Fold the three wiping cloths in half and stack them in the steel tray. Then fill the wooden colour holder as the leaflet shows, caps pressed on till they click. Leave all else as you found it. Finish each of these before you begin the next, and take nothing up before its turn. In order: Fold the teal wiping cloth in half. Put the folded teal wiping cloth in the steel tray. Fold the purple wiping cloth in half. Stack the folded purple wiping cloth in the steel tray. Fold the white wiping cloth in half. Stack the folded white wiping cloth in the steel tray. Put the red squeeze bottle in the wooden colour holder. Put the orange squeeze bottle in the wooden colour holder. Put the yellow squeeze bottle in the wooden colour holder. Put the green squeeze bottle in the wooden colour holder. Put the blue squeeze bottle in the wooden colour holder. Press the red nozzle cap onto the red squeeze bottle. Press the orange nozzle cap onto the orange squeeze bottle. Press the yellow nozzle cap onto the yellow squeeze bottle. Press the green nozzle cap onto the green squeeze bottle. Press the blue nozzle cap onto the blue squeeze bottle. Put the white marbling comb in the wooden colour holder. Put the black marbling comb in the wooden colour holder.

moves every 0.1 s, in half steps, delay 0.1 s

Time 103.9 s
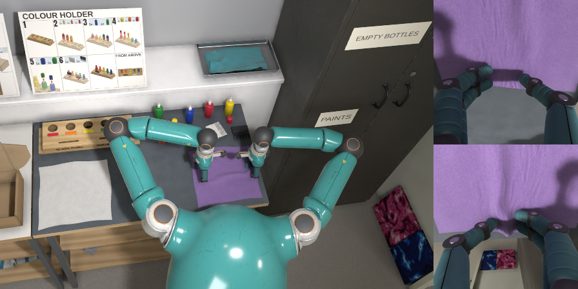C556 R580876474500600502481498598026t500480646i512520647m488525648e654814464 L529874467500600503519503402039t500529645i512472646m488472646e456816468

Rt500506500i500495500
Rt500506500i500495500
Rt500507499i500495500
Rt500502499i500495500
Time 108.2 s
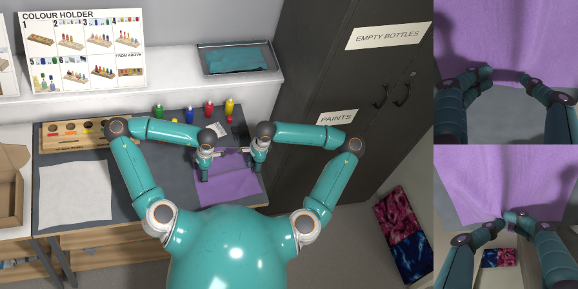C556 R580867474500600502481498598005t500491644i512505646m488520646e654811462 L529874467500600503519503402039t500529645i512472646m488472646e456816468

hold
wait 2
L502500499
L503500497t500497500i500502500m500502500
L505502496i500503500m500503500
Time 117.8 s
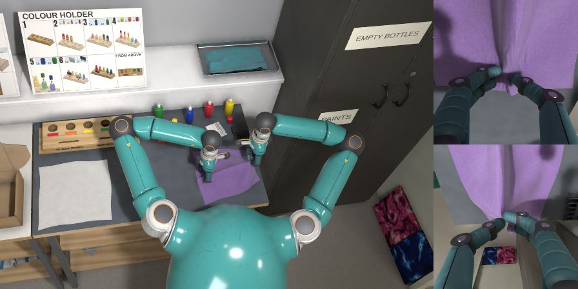C556 R577857475500600502481498598005t500491644i512505646m488520646e651805462 L533876466500600501520501402017t500516646i512485647m488478647e460817470

hold
hold
hold
Li500505499
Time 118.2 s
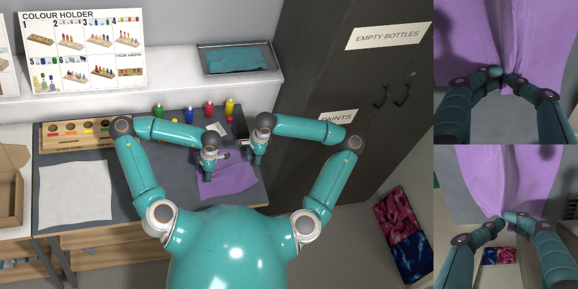C556 R578857475500600502481498598005t500491644i512505646m488520646e651805462 L533876466500600501520501402004t500507643i512488646m488484645e460818470

Lm500501500
hold
Li500505499
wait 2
L499502498t500499500
L499500498e501490497
L499500498e501490497
Lt500500501e500500500
hold
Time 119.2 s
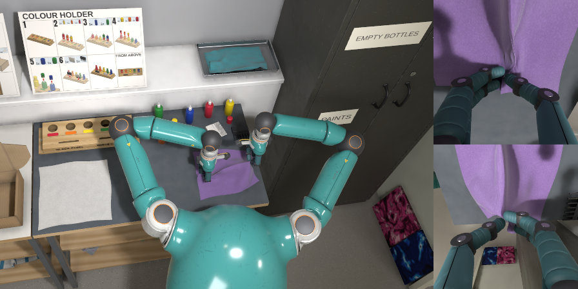C556 R578857475500600502481498598005t500491644i512505646m488520646e651805462 L533876466500600501520501402002t500506643i512491645m488484645e460816470

Lm500500501
Li500502500
Lt500499500
hold
Lm500501500
Lt500498500
hold
L500500500i500503499
L500498500
L500494500t500498499i500504499m500501500
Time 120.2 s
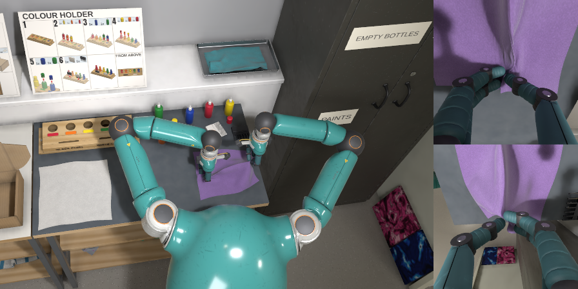C556 R578857475499600502481498598005t500491644i512505646m488520646e651805462 L533876466500600501520501402001t500506644i512491646m488485646e460817470

L498490501
L498486501
R500498500 L498482501
L498480501
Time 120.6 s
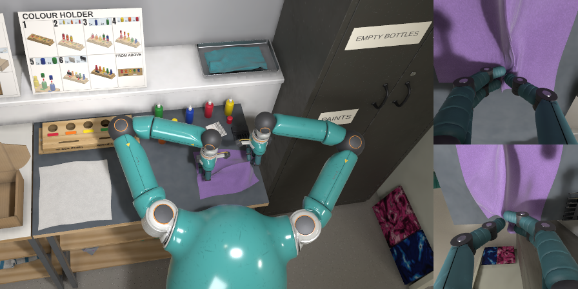C556 R578857475500600502481498598005t500491644i512505646m488520646e651805462 L533874466500600501520501402000t500506644i512492646m488486646e459816470

R502498499 L497480499
L497480499503500501500
R500498500 L497480499
R500498500 L497480499500500500500
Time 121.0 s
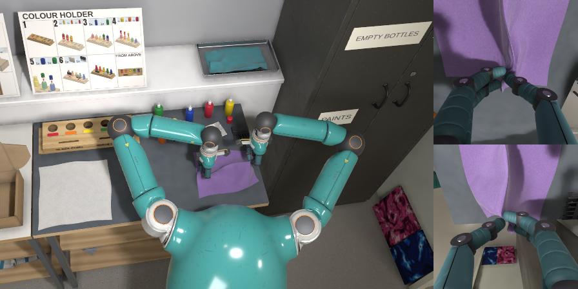C556 R578857475499600502481498598005t500491644i512505646m488520646e651805462 L532869466500600502520502402000t500506644i512492646m488486646e459814469

R500498500 L496480501
R502498499 L496480501
R502498499 L497480499
R502498499 L497480499
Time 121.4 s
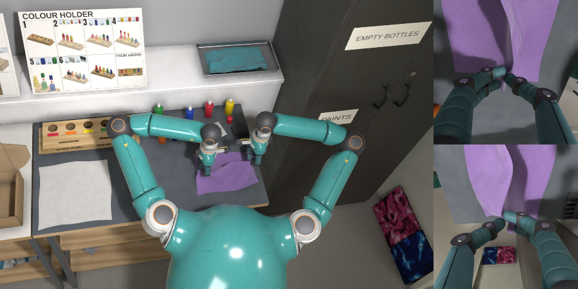C556 R578856475499600502481498598005t500491644i512505646m488520646e651805461 L532865466500600502520502402000t500506644i512492646m488486646e458812468

R503498501 L497480499e497484492
R503496501 L497478499
L497478499
R502498499 L497480499
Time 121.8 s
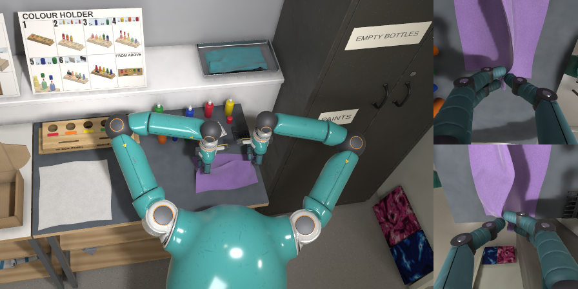C556 R578856475499600502481498598005t500491644i512505646m488520646e651805461 L531860465500600502520502402000t500506644i512492646m488486646e458809466

R502498499 L498482501
L498484501
L497488499
L497492499
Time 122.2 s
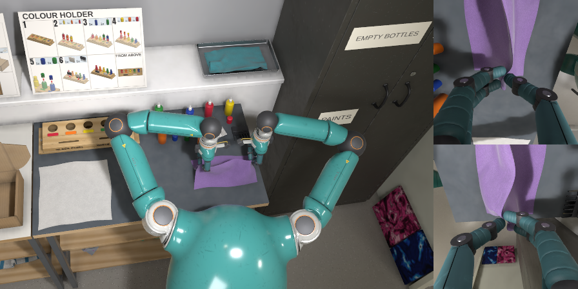C556 R579855475499600502481498598005t500491644i512505646m488520646e652805461 L531856465500600502520502402000t500506644i512492646m488486646e458807466

hold
hold
hold
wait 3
R503490501502500499500 L501492502503500501500
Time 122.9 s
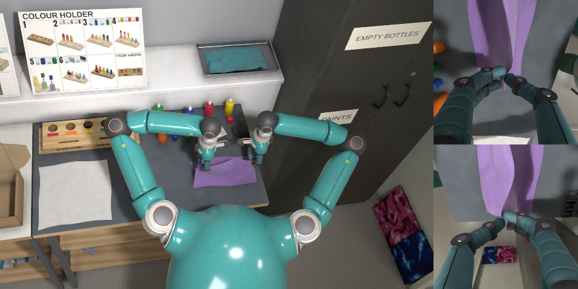C556 R579855475499600502481498598005t500491644i512505646m488520646e652805461 L530855465500600502520502402000t500506644i512492646m488486646e457807465

R503480503504500501500 L501482504504500501500
R502468506507500502500 L504468505507500502500
R503460508509500501500 L505458507509500501500
R505450509511500502500 L505450509511500502500
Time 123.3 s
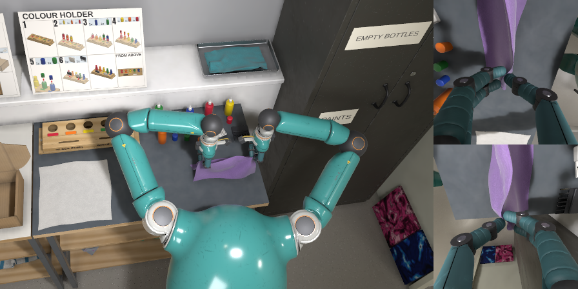C556 R579850476499600506481494598005t500491644i512505646m488520646e652803460 L531850466499600506520506402000t500506644i512492646m488486646e458805465

R506444511514500504500 L506444511513500502500e513464489
R506442511513500502500 L506442511514500504500
R504442511513500502500i500499500 L504442511512500504500
R505442513513500502500t500501500 L504442511513500502500
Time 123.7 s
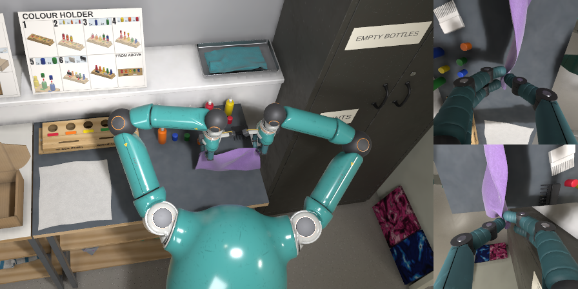C556 R580838478497599515481484597005t500491644i512505646m488520646e653799457 L532838468497599515520516403000t500506644i512492646m488486646e461798463

R507444513513500502500 L507442513513500502500
R505446515514500504500e500478483 L507446514514500504500
R505450520514500504500i500498499m500499500 L507450519514500504500e517472488
R504456524514500504500t500501500 L505456526516500503500
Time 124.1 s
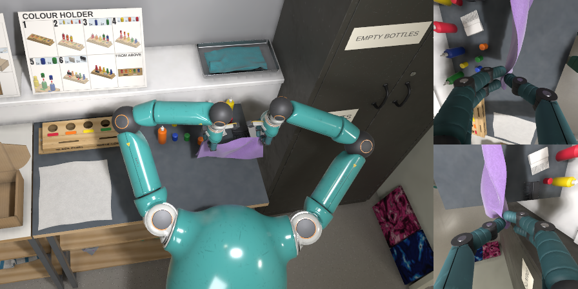C556 R582825482495597525481474595004t500491644i512505646m488520646e653794454 L533825472495597525519525405000t500506644i512492646m488486646e465792461

R504460530516500503500 L504460530516500503500
R504466537516500503500 L506468536516500503500
R504470543516500503500 L506472542516502503500
R504476547518500502500 L506476549518502504500
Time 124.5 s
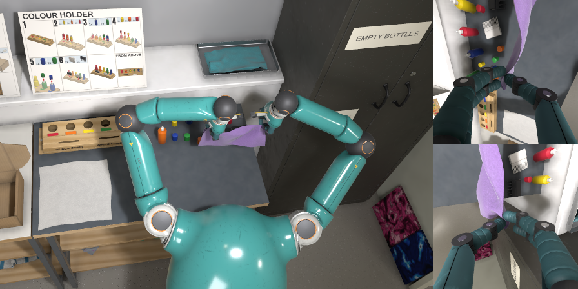C556 R583817489493593536482463591004t500491644i512505646m488519646e653792452 L534817479493593536518537409000t500506644i512492646m488486646e469788460

R503480552518500502500 L506480553518500504500
R504484554518500504500 L506484553518500502500
R507486555518500504500 L507486555518500502500
R505484557518500504500e504502499 L507486557518500504500e511496500
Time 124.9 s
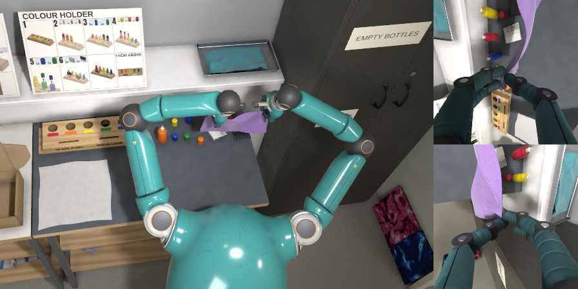C556 R584812501491587548483451586004t500491644i512505646m488519646e653793453 L535812491491587548517549414000t500506644i512492646m488486646e472788461

R505484556518500504500 L507484557518500504500
R504484554518500504500 L507484555518500502500
R505486556516500503500 L507486555518500502500
R505486557518498502500 L505486557518502504500
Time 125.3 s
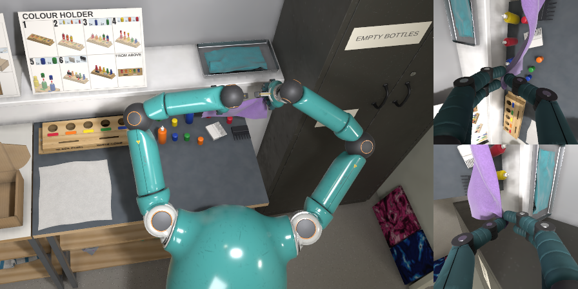C556 R585809514488580559485440578003t500491644i512505646m488519646e653794453 L536809504488580559516560421000t500506644i512492646m488486646e474787462

R505484556518498504500 L505486556518502504500
R505484556518500504500 L505486556520500502500
R505486556518500504500 L507486557520500502500
R505488557517500505500e499506504 L505488557518500502500
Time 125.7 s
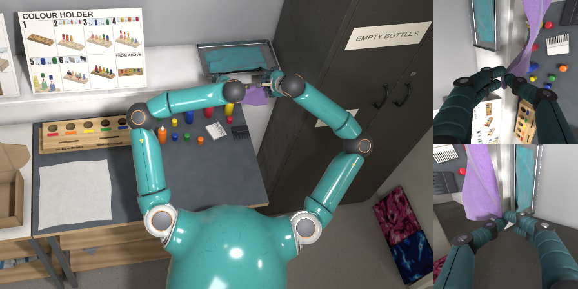C556 R586805526486571569486430570003t500491644i512505646m488519646e653796455 L537805517486571569514570431000t500506644i512492646m488486646e477788463

R503490558517500505500e498504505 L505490556516500503500
R503490558518500502500 L505490557516500503500
R503492556516500503500 L503492558516500503500
R502494559514500504500 L503494558516502503500
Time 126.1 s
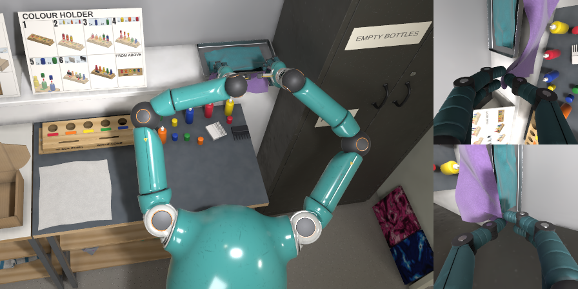C556 R587803539485562577487421561003t500491644i512505646m488519646e652798457 L538803529484562577513578439000t500506644i512492646m488486646e480789465

R502496559514500504500 L503496558516502503500
R502498559516500503500 L502498559514500504500
R502498559516500503500 L502498559513500502500
R502500559514500504500 L503500558513500502500
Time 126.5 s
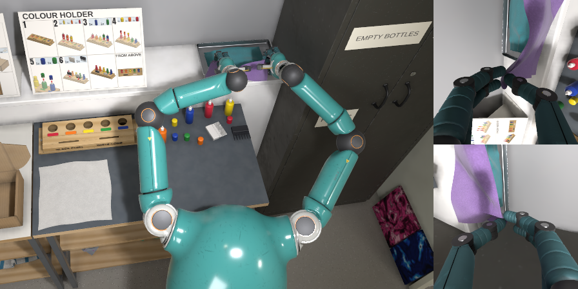C556 R587802552483553583489415552003t500491644i512505646m488519646e650801460 L538802543483553583510585448000t500506644i512492646m488486646e483792467

R500500559512500504500e482508515 L502500559513500502500
R500500559513500502500 L502500559514502504500
R501500557513502502500 L502500559516502503500
R502502559514502504500 L502500559515500501500
